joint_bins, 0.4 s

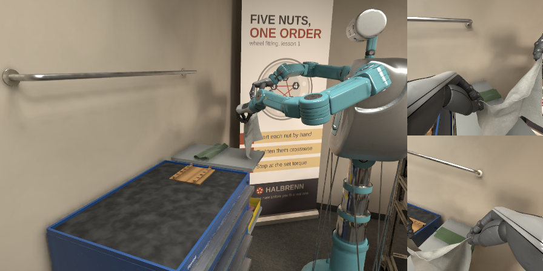R joints 100 35 -95 108 50 -58 100, 542 -44 1271, 19 44 -88, 98 -9 17, 0, tips 14 44 125, 22 50 125, 7 52 127. L joints 63 53 -67 105 57 -38 68, 539 141 1185, 10 -64 -77, -99 -1 -12, 0, tips 16 -40 125, 23 -52 126, 4 -45 123. Torso joints 490. Base. Camera 181 1424 1439, 40 -88 -24, -91 -42 -1

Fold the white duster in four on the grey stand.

119 132 125 131 121 141 124 0 128 128 128 128 128 128 128 128 128 154 123 117 145 102 74 139 0 128 128 128 128 128 128 128 128 128 129 128 128 128
